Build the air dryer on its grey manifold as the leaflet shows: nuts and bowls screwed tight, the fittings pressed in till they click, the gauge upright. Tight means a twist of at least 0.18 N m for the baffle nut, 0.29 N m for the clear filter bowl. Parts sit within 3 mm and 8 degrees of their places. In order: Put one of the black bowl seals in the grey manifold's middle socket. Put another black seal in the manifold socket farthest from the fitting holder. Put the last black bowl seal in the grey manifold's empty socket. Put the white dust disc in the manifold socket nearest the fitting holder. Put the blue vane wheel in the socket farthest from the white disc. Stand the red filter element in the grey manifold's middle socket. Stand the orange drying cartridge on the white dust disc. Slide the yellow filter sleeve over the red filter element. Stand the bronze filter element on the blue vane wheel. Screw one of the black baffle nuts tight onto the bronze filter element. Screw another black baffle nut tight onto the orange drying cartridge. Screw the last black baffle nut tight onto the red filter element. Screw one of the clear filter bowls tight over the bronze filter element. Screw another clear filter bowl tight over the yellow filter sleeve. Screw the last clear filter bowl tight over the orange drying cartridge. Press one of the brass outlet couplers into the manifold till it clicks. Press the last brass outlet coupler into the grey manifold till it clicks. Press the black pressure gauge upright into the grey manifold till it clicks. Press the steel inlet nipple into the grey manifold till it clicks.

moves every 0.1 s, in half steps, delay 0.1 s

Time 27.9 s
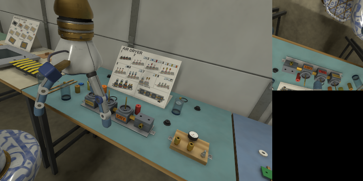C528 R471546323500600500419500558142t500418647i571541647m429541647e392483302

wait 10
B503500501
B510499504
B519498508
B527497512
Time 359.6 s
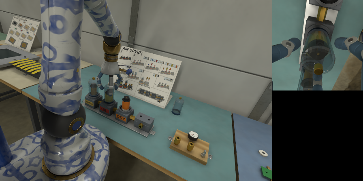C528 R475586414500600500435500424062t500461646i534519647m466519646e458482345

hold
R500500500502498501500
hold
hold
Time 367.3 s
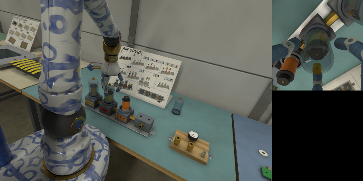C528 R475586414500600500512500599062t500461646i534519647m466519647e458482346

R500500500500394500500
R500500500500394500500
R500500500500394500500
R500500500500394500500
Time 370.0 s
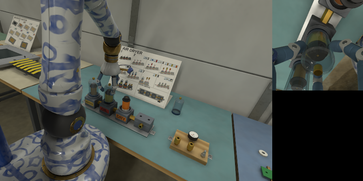C528 R475586414500600500446500416044t500471646i526515646m474516646e458482346

R500498500500596500500
R500498500500604500500
R500498500500604500500
R500498500500604500500
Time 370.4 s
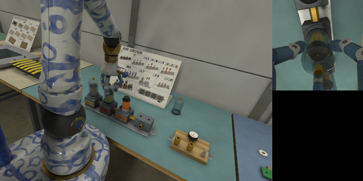C528 R475586414500600500404500471044t500471646i526514646m474516646e458482345

R500498500500606500500
R499498502500606500500i470485484m527482485
R499498502500604500500
R499498502500606500500
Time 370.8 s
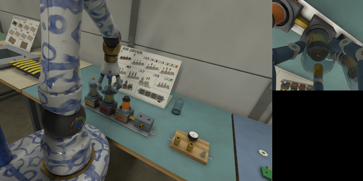C528 R475586413500600500413500550044t500471646i526514646m474516646e458482345

R499498502500606500500
R501498502500606500500
R501498502500606500500
R502498501500604500500
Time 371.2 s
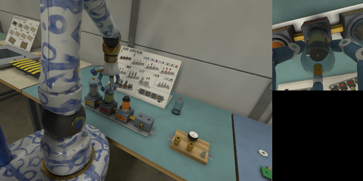C528 R475586413501600500477500597044t500471646i526514646m474516646e458482345

R502498501500604500500
R499498502500604500500
R499498502502580501500i467489484m523479485
R499498502502540501500i464494484m521475486
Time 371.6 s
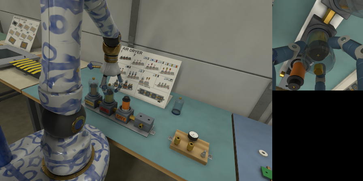C528 R475587413500600500551500586044t500471646i530508646m479521645e458482346

Ri462498484m518472486
Ri461499484m517471486
Ri461500484m517470486
Rt500512496i480495493m510484494
Rt500499500i500499500m501500500
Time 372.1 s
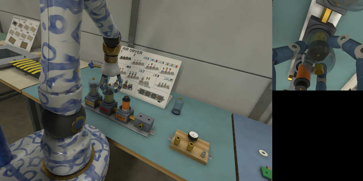C528 R475587413500600500558500581044t500471646i530507646m479521645e458482345

Ri502500500m500501500
Rt500499500i502502500m500501500
Rt500499500i502503500m499500500
Rt500499500i502503500m498500500
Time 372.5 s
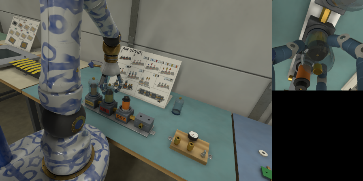C528 R475586414500600500559500580049t500468646i532507646m478523646e458482345

Rt500494500i504507501m491501500
Rt500492500i502508501m490498501
Rt500494500i501508500
Rt500498500i499506500m495497500
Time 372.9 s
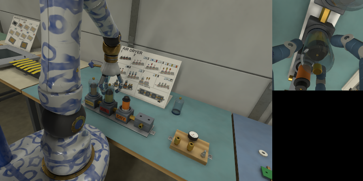C528 R475586414500600500560500580058t500463646i535513647m471523646e458482345

Rt500501500m498498500
hold
Ri500501500
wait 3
R500474500t500498500i502502500m498501500
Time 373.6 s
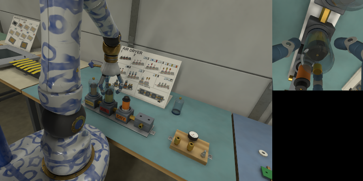C528 R475586414500600500560500580062t500461646i534519646m467520647e458482345

R500448500
R501440498
R504440499498498499500
R518454503498492499500
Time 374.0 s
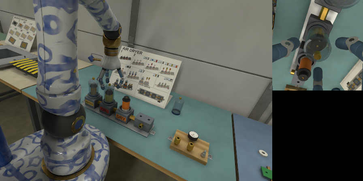C528 R475577414500600501560499580065t500459646i535521646m465521647e456482341

R534470505500484500500
R548484507500476500500
R556494507500470500500
R568498511500466500500
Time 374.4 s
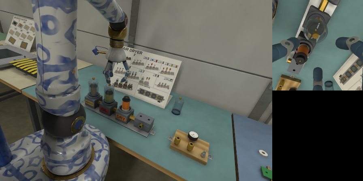C528 R482570415500600500550500587066t500459646i535521646m465521647e456482341

R576502511500464500500
R584506511501464498500
R586508512501464498500
R586508512501464498500
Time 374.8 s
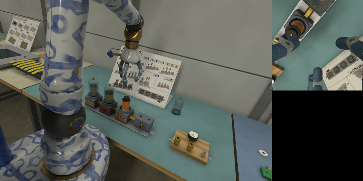C528 R498570417500600500525500597066t500459646i535521646m465521647e462483348

R586510512501464498500
R586510512501464498500
R586510512501464498500
R588512512501464498500
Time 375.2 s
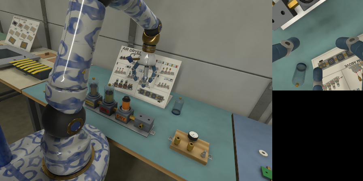C528 R517572420500600500497500600066t500459646i535521646m465521647e472486357

R586512512501466498500
R585512514501464498500
R585512514501464498500
R584514511501464498500
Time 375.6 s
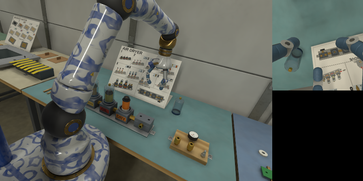C528 R537575423500600500469500595066t500459646i535521646m465521647e484493365

R586514512502464499500
R584514513502464499500
R578518511501464498500
R572522510501466498500
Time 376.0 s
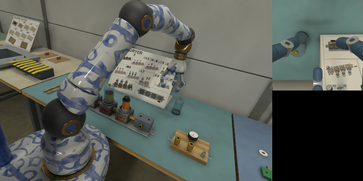C528 R556578426499600500444500583066t500459646i535521646m465521647e498503370

R564526510501472498500
R548532507501484498500
R529534506502494499500
R513520504502498499500
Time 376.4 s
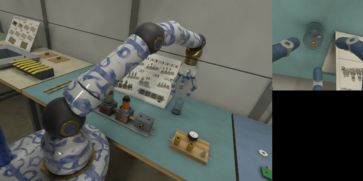C528 R570584428499600499428500570066t500459646i535521646m465521647e509515375

hold
hold
R498520499
R498542499
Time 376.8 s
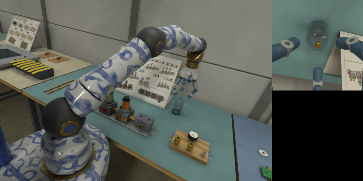C528 R571587428500600500428500569066t500459646i535521646m465521647e510517375

R500552500
R500550500
R500546500
R500538500
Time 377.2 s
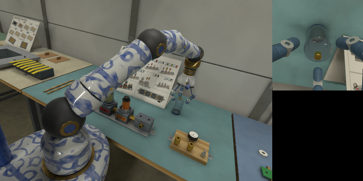C528 R571597428500600500428500569066t500459646i535521646m465521647e511518376

R500520500
hold
hold
Rt500502500i498499500m502498500
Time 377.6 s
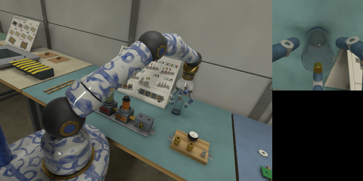C528 R571602428500600500428500569066t500459646i535521646m465521647e512519376

Rt500505500i496497500m504497500
hold
Rt500505500i496497500m504498500
Rt500505500i496498500m504498500
Rt500505500i496498500m504498500
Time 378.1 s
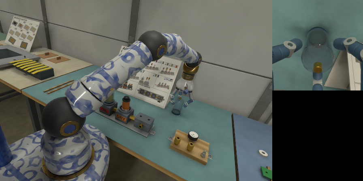C528 R571602428500600500428500569057t500464646i532518646m468518647e512519376

Rt500504500i496498500m504498500
Rt500504500i496498500m504497500
Rt500499500i496498500m504497500
Rt500504498i495497498m505497498
Rt500512496i486492494m515492494
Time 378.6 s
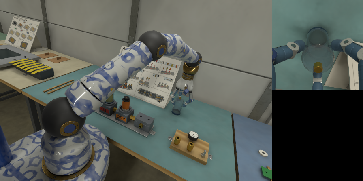C528 R571602428500600500428500569048t500468647i528516647m472516647e512519376

Rt500520493i477487489m523487489
Rt500520492i476487488m524487488
Ri477487489
Rt500518493
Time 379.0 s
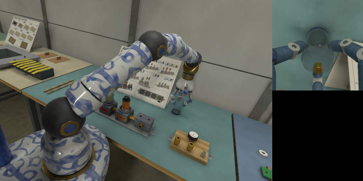C528 R571602428500600500428500569044t500470646i527515646m474515646e512519376

Ri477486489
hold
R500496500
R498482499
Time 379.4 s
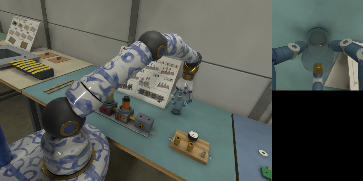C528 R571602428500600500428500569044t500471646i527515646m474515646e512519376

R495464496
R477450492500494500500
R456444486500488500500
R436444478498486499500
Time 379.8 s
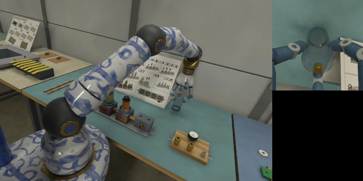C528 R568594427500600501426500567044t500471646i527515646m474515646e509515374

R422444474498484499500
R414448472499482502500
R413452469499482502500
R413454469499482502500
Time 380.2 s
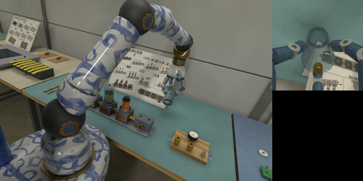C528 R551582421501600501418500557044t500471646i527515646m474515646e496500366

R411454469499482502500
R409454470498484501500
R411456471498484501500
R411460471499482504500i476487489m523486489
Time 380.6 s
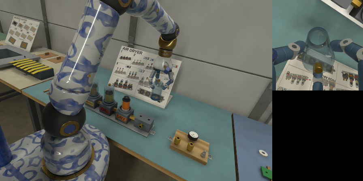C528 R531572414501600501411501546044t500471646i527515646m474515646e481488356

R409462468499482504500
R407464468498480501500
R409470470498480501500
R416482472499482502500
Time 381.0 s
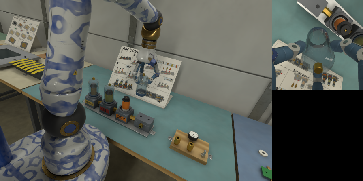C528 R511564407501600501405501533044t500471646i527515646m474515646e464483345

R428494476499484502500
R451510482
R474522491497496503500
R488516497
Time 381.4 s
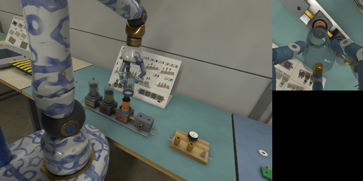C528 R498564402501600500403501524044t500471646i527515646m474515646e453482337

hold
hold
hold
hold
hold
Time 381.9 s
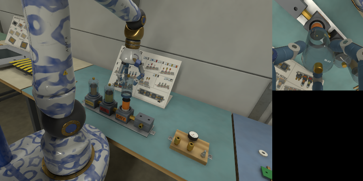C528 R497566402500600500403500523044t500471646i527515646m474515646e453482337

R504506501
R506512502
R504516501
R500520500
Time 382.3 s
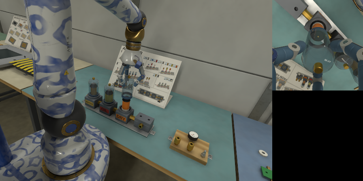C528 R497568402500600499403500523044t500471646i527515646m474515646e454482337

R500528500
R500538500
R500548500
R500552500
